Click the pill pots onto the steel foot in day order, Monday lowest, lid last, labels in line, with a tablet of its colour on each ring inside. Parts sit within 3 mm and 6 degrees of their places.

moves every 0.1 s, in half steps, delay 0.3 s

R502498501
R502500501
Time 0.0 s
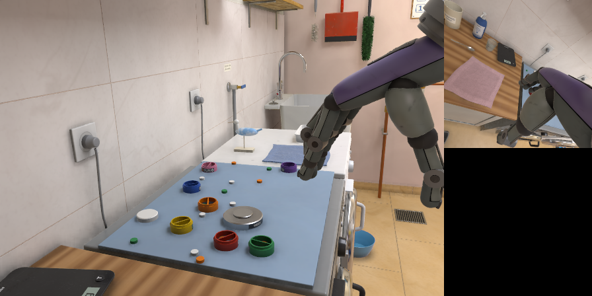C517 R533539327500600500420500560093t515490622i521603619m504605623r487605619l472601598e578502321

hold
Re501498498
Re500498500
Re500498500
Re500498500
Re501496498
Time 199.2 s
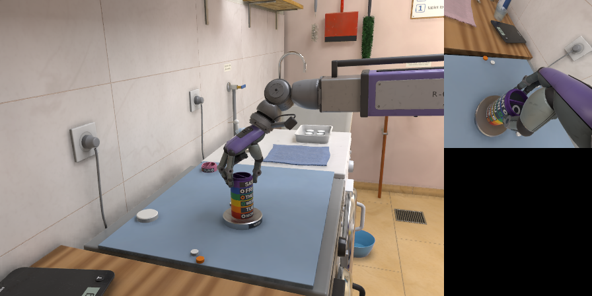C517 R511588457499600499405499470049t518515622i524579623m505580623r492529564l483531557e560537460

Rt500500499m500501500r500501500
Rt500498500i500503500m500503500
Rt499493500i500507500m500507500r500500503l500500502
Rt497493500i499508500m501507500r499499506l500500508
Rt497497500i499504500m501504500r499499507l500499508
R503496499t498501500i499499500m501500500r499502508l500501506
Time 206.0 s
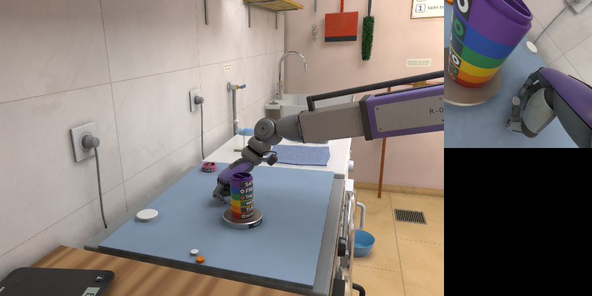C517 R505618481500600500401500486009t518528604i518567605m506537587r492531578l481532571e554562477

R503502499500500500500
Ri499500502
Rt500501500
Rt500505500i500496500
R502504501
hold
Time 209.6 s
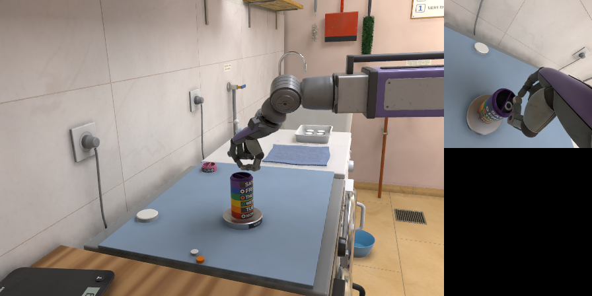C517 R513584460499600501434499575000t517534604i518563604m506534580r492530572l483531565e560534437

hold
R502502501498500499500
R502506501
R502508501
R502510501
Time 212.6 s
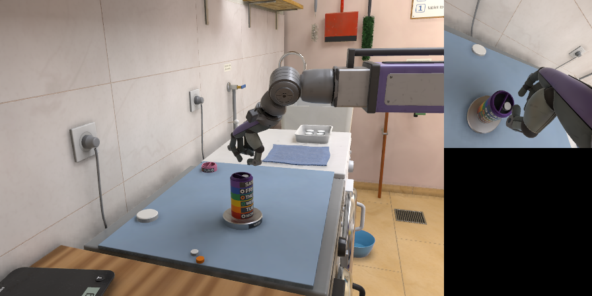C517 R514579460500600500435500576006t517530604i518565605m507536587r491531578l482533570e559530437

Ri500501501
Rt501497504i499505506m499502504
Rt501487512i498516513m498513519
Rt501474517i500528514m498533532
Rt499469513i506528508m499558530
Rt497473506i507521501m501555516
Ri505510499m502533503
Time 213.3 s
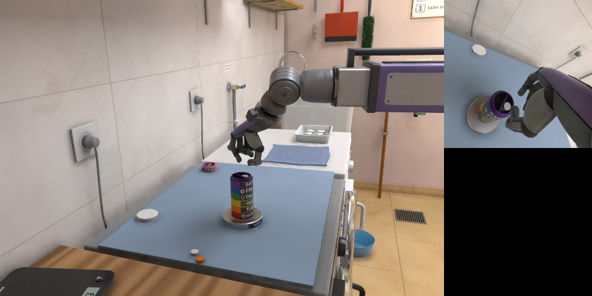C517 R514580460500600500435500576023t518522612i517576615m505543600r491531578l482532570e559530437

Ri502505499m502515499
hold
R503498502t499501500i500499500m500498500
R500496512498502499500t499505500i500495502m500492500
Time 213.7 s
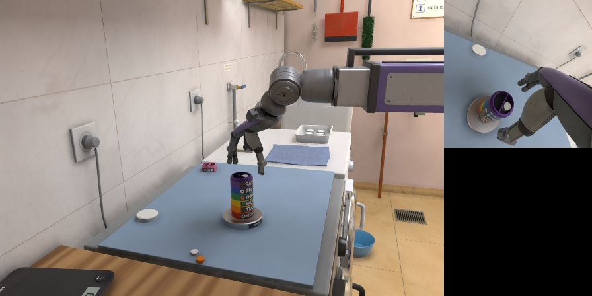C517 R514580460500600500435500576093t516492622i523603619m506601623r491531578l482532570e559530437

R496496526t500509500i500493502m500489500
R487496548500504500500t500511500i500491503m500489500
R482498569502506501500t500511500i500491502m500495500
R478504587500506500500t500504500i500492502m500495500
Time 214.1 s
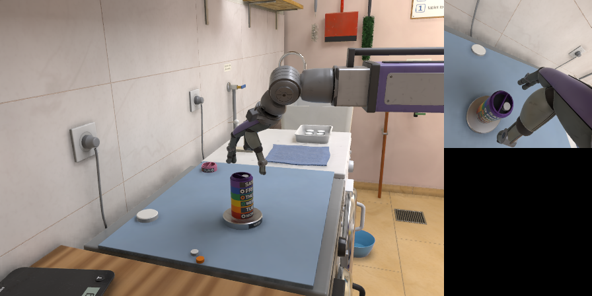C517 R513579461501600499436501577091t515494622i524600620m506599623r491531578l482532570e558529439

R475510595500506500500t500503500i500497501
R476518598502508501500t500502500i500497501m500497500
R475526599501508503500t500503500
R475528599501508503500m500498500r500500499
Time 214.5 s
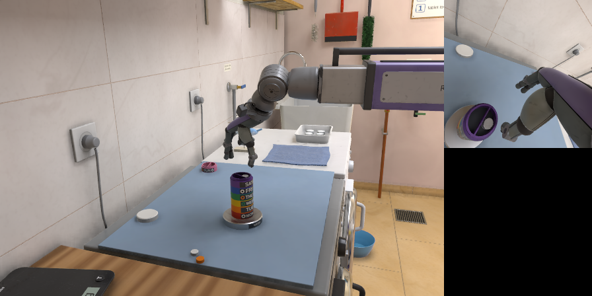C517 R509580477501600499439501579071t515504622i523590623m506590623r491532578l482532570e552530453

R476530598502508501500t500513499i500493500m500492499r500499496l501499498
R476530598500508500500t499500500i501500500m501500500r500500499l500500501
R474530597500508500500t500498500i500502500m500502500
R474530597502508501500t500494500r500500501
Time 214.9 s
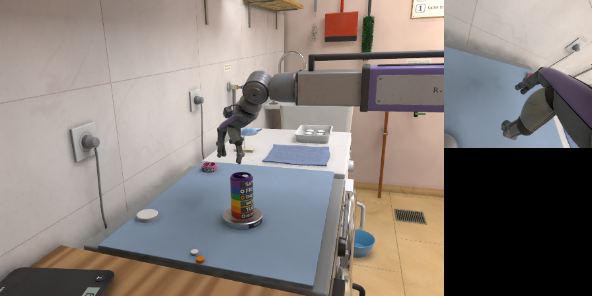C517 R503586498500600499444501583065t515508622i523587623m506587623r491532578l482532570e544536470

R476530598502508501500
R476530598502508501500
R474530597502508501500l501500500
R474530597502508501500
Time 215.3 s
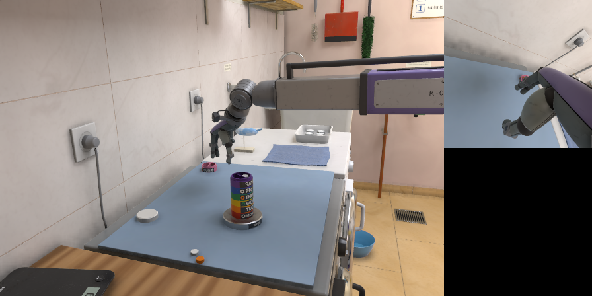C517 R497593519500600499448501586065t515508622i524588623m506587623r491531578l481532570e535541488

R477530596502508501500
R479526585502508501500
R481522573502506501500
R488514551502504501500
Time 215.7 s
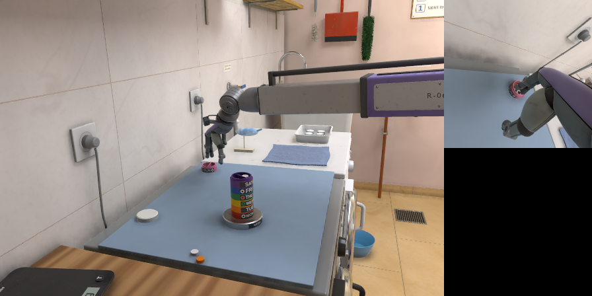C517 R491600540500600499454501589066t515507622i524588623m506588623r491531578l482532570e527548507

R495508532
R498502515
hold
hold
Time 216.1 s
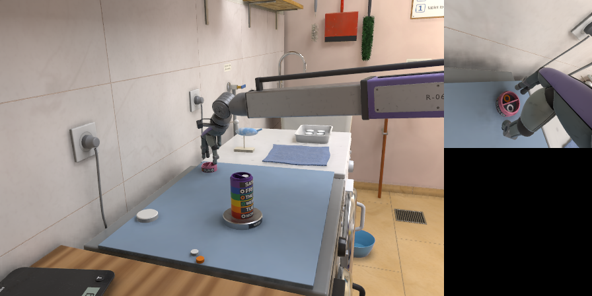C517 R487605554500600499457501590066t515507622i524588623m506588623r491531578l482532570e523552517

hold
hold
R501496498
hold
R501496498
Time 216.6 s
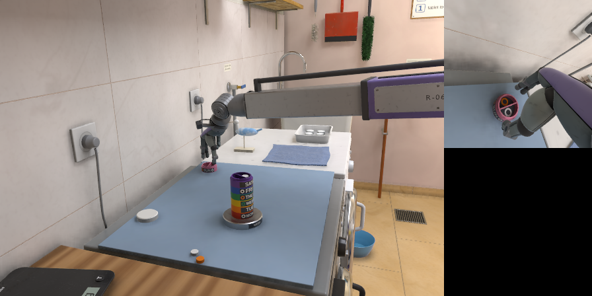C517 R487605555500600500457500590066t515507622i524588623m506588623r491531578l482532570e523552518

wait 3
R501504498
R500512500
R500520500
R502524501
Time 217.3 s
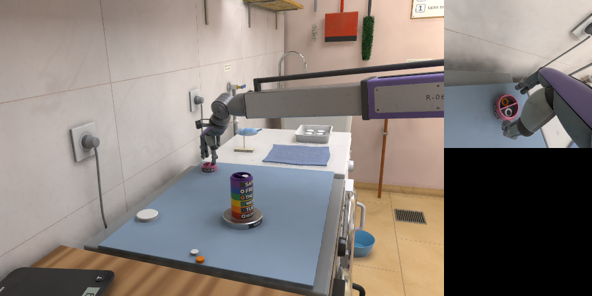C517 R486605555500600500457500590066t515507622i524588623m506588623r491531578l482532570e522552517

R503524499
R503520499
R502512501
R502506501
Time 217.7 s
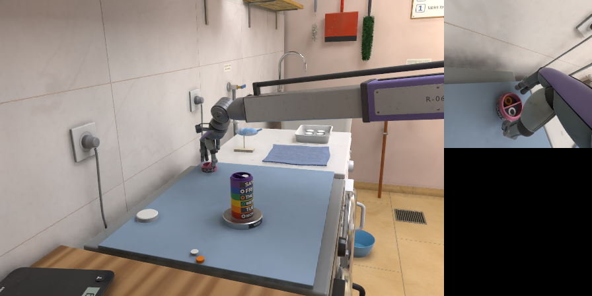C517 R486610555500600500457500590066t515507622i524588623m506588623r491531578l482532570e522557517

hold
hold
hold
Rt500503500i500499500m500496500
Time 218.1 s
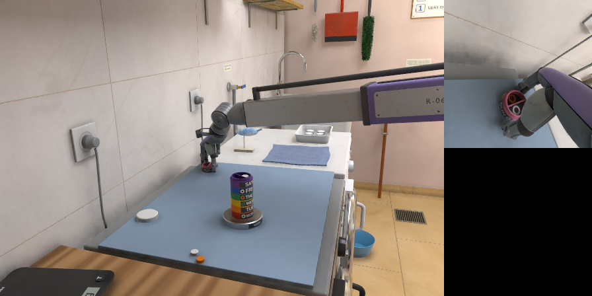C517 R486613555500600500457500590066t515507622i524588623m506588623r491531578l482532570e522559518

Rt500505500i500498500m500495500
Ri500497500m500495500
Rt500503500i500496500m500495500
Rt500502500i500496500m500495500
Ri500496500m500495500
Rt500498500i500496500m500501500
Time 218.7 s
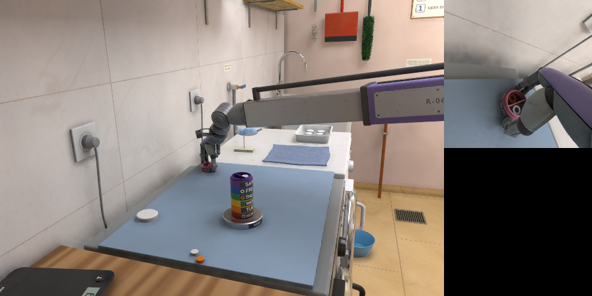C517 R486613555500600500457500590056t515512622i523585623m506582623r491531578l482532570e522558518

Rt500498500i500496500m500501500
Ri500496500
hold
Ri500496500
Rt500506500i500498500m500497500
Rt501516498i500494500m500493499r500499496l501500498
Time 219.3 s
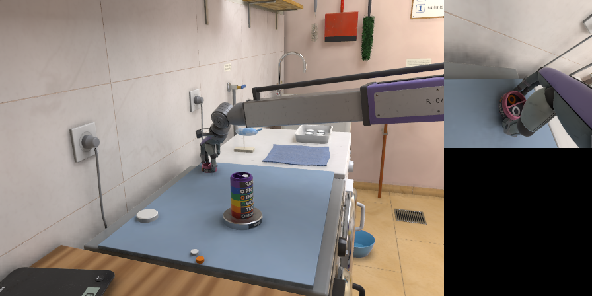C517 R486613555500600500457500590055t515510622i523578623m506581623r491531578l482532570e522558518

Rt501524496i499490499m500489498l502499496
R503494499t502523495i499487498m500489497r500499496
R503490499t502524495i498484498m500487497r500499496l502499496
R502480492500498500500r500499496l501499496
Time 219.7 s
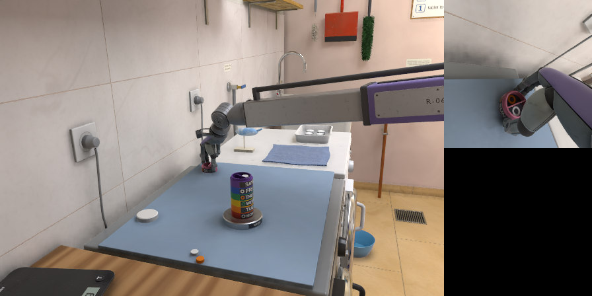C517 R486613555500600500457500590050t515513622i524578623m506579623r491531576l482532568e522558518

R505470480500494500500r500499496l501499496
R512464461500490500500i499485498r500499496l501499496
R519462439500482500500r500499496l501500497
R523460420500476500500t502525494r500499496
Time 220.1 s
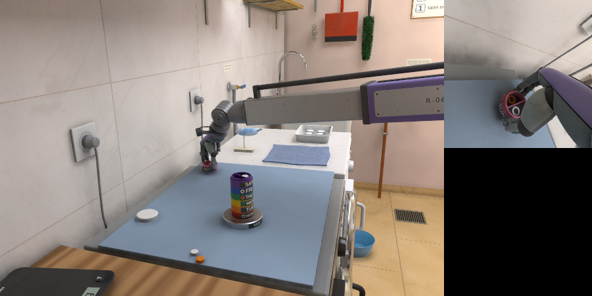C517 R486609553500600500455500589049t515513622i524577623m506577623r492529572l483530563e523555516

R526460408500474500500r500499496l500501498
R527462402500472500500
R527464402498470499500r500500496l500501499
R526464403497470501500
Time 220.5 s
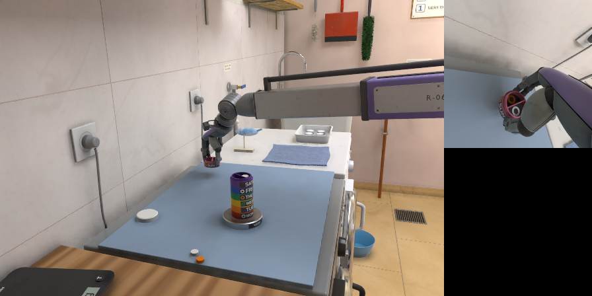C517 R491601537500600500442500581049t515513622i524577623m506577623r492528568l484530559e531548503

R525462401497472501500
R527462402498472499500
R527464402498470499500
R527464402500470500500t503524494r500501497l501500500
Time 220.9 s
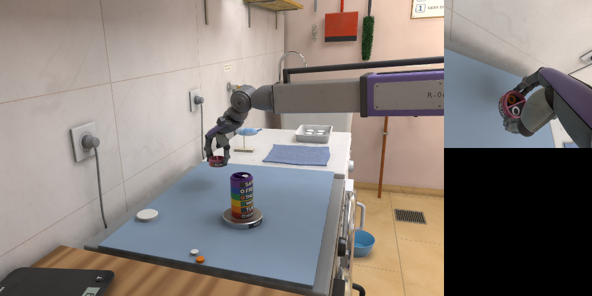C517 R496594516500600500426500567049t515513622i524577623m506578623r492528566l483531557e541542488

R528462400499470502500
R527464402497472501500
R527464402498472499500
R527468402498470499500
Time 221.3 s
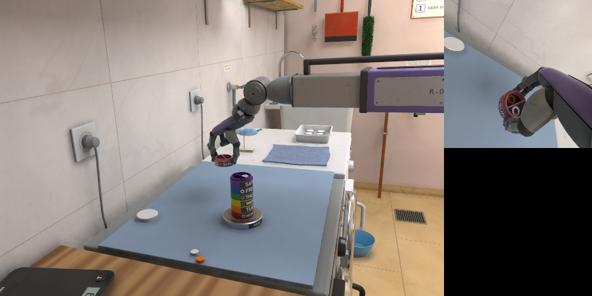C517 R501586495500600501413500549049t516513622i524577623m506577623r492529564l483531557e550535473

R525474401498470499500
R525482405498472499500
R523492416497474501500
R520498433497480501500
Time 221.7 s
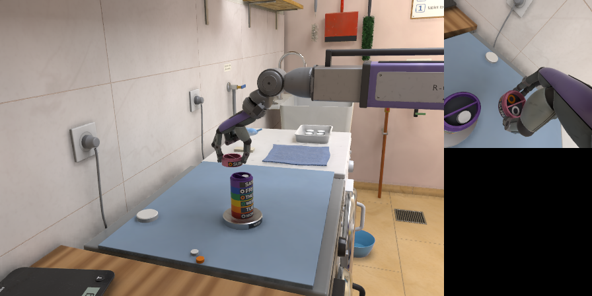C517 R507580473500600501404500529049t516513622i524577623m506577623r492529564l483531556e558530459

R513500456498486499500
R507500476498492499500
hold
R503498499
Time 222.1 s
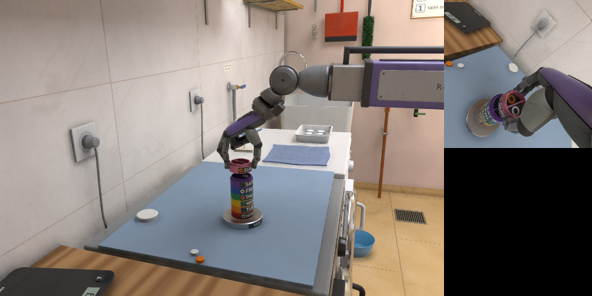C517 R510579458500600501401500515049t516513622i524577623m506577623r492529564l483531556e562529450

R502498501498500499500
hold
hold
hold
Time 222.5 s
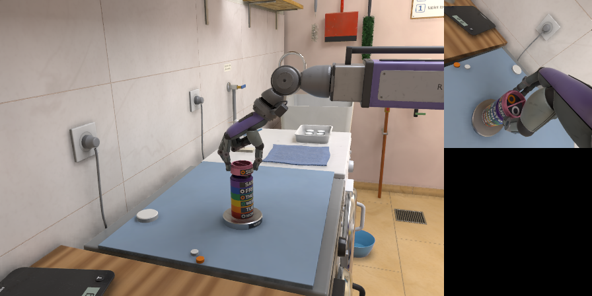C517 R510579457501600500401501513049t516513622i524577623m506577623r492529564l483531556e562529450

hold
R502500504
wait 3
R502500501502500501500
R502504501503500502500
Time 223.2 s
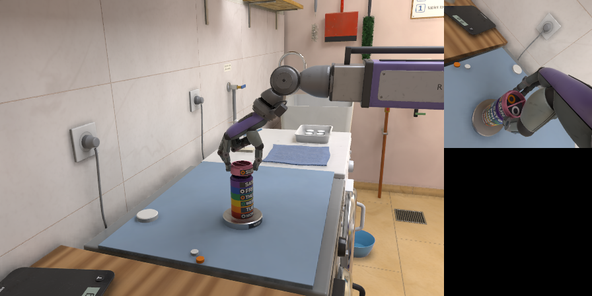C517 R510579457501600499401501513049t516513622i524577623m506577623r492529564l483531556e562529450

R502508501504500500500
R502510501
R502510501502498501500
R502508501
R503504499
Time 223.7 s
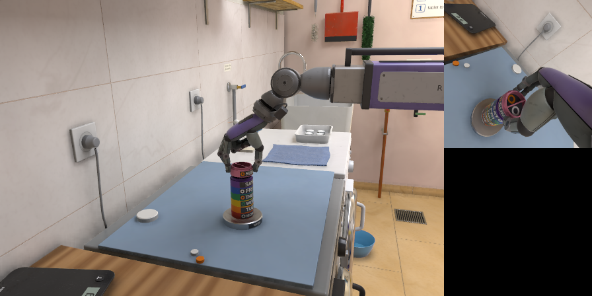C517 R510581457501600502401500513049t516513622i524577623m506577623r492529564l483531556e562531449

R504502500t501524494i498485498
hold
R502500501
hold
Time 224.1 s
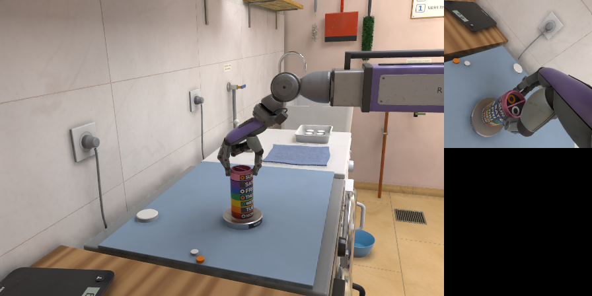C517 R510582457500600502401500512049t516513622i524577623m506578623r492529564l483531556e563532449

hold
R502502501t501529492i498482497m500486496l500500501
R502504501t503542485i497475495m499479494
R503508502t504543483i497474494m499478493
R503512502
R502514501
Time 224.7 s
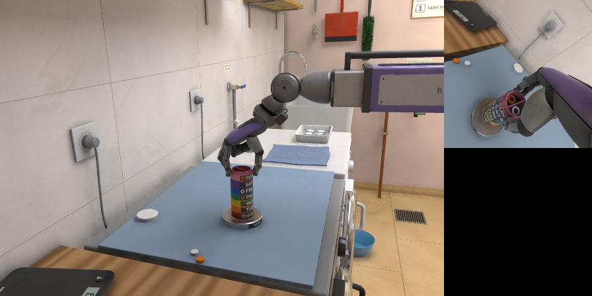C517 R510583457500600502401500512049t515514622i524577623m507578623r492529564l483531556e562532449

R502518501
R502522501
R501524503t504543483i498474495
R499524502
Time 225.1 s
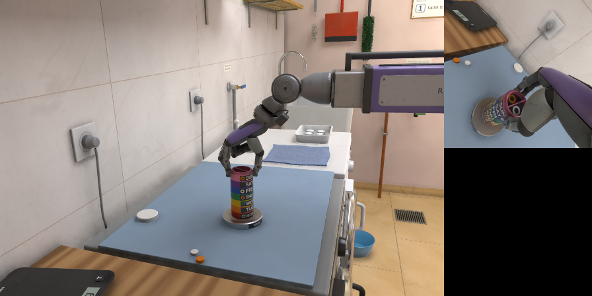C517 R510583457500600502401499512048t515515622i523578623m506578623r492529564l483531557e562533449

R501522503
hold
hold
hold
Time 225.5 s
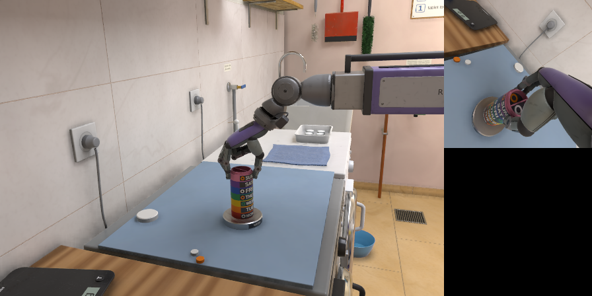C517 R510585457500600502401499512048t516515622i524578623m506579623r492529564l483531557e562534449

R501512503
R501508503
R501502503
R501496503
R501492503
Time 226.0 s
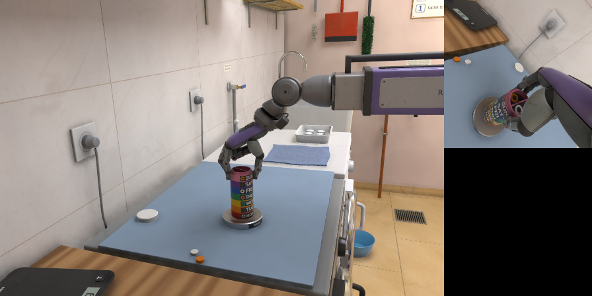C517 R510585457500600502401499512048t516515622i524578623m506579623r492529564l483531557e562534449

R501490503
hold
hold
R503498499
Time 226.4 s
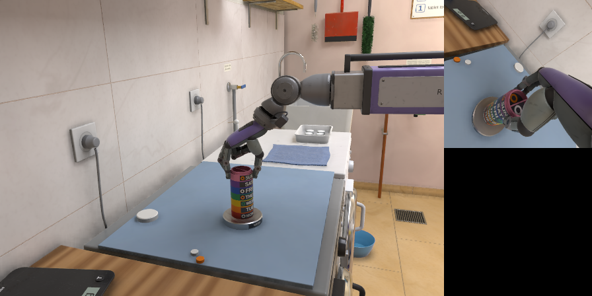C517 R510584457500600502401500512049t516515622i524578623m506579623r492529564l483531557e562533449

hold
hold
hold
hold
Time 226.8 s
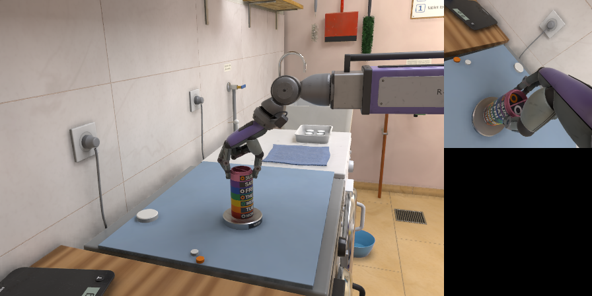C517 R510584457500600502401500512049t516515622i524578623m506579623r492529564l483531557e563534449

hold
R502498501
hold
Rt503542484i498476495m500478493
Rt501521496i499489499m500489498r500500499
Rt500499500i499500500m499500500r500500501l500500501
Ri499501500m500501500r499500500l500500499
Ri500501500m500501500r500500499l500500499
Rt500501500i500501500m500501500r500500499l501500500
Rt500500499i500501500m500501500l500500501
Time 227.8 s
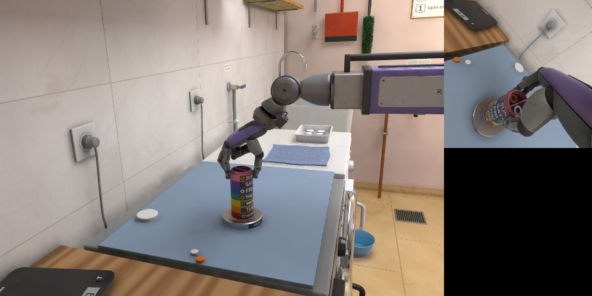C517 R510584457500600502401500512052t516512623i524579623m506579623r492529565l483531557e562534449

Rt500496499i500505500m500505500r500500502l500500502
Rt499493499i500508500m500508500r500500503l500499505
Rt499495500r499501509l500500506
Rt499499500i500502500m500503500l500501509
R503490502t500502500m501499500l500502506
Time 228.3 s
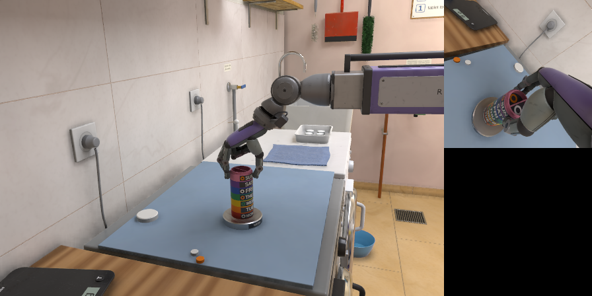C517 R510584457500600502401500512059t516510622i524583623m506584623r492529565l482531557e562534449

R503480502t500502500r500502504l500502507
R503470502497500501500i500499500r500501503l500500504
R502466501t500501500r500501503l500500504
R501466503497500501500l500501502
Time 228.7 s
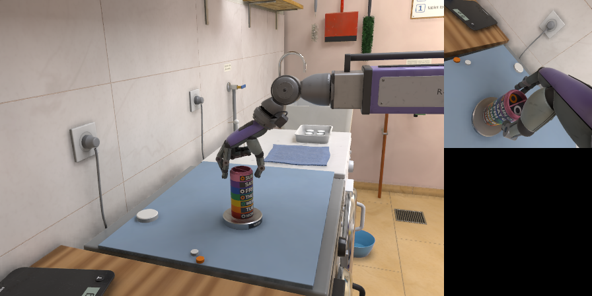C517 R510583457500600502401500512065t515508622i524587623m506588623r491530574l482532566e563532449

R503474502l500501502
R503484502
R502492501
hold
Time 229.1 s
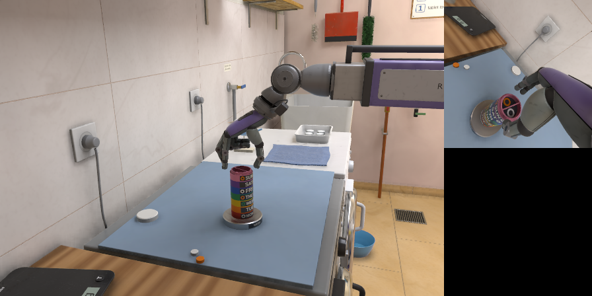C517 R510576457500600501401500512063t515509622i524586623m507587623r491531578l482532570e563527450

hold
hold
Rt499499500i499501499m500498500
Rt500495501i498506499m499489498
Rt500488501i495512498m498473491
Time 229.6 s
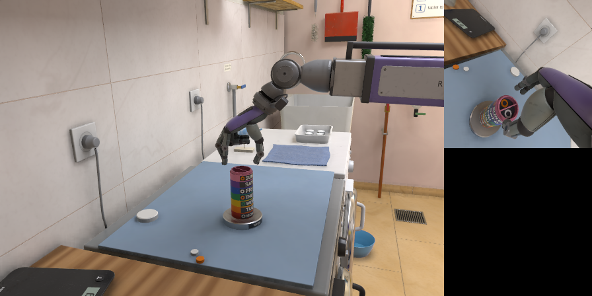C517 R510575457500600501401500512063t515509622i524586623m507587623r491531578l482532570e562526450

Rt500484500i494515496m499460477
Rt500486499i494511496m501463468
Rt500492499
hold
